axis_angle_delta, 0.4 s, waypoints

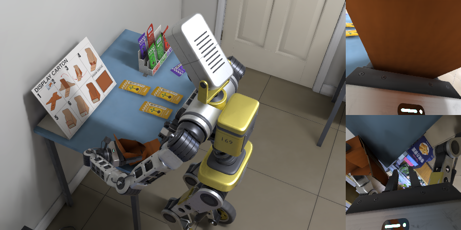R 240 43 761, 14 78 -61, -46 -49 -74, 28. L 331 101 811, -68 -72 -14, -73 69 0, 83. Base. Camera -318 1042 2363, 29 -59 -76, -88 -47 2

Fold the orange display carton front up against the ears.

right position: 2.2 2.4 2.0; rotation: -0.55 0.77 0.32 4.3; gripper: 2.8
left position: -0.1 -0.2 -0.2; rotation: 0.69 -0.72 0.01 1.6; gripper: 8.0
base: 0.0 0.0 0.0
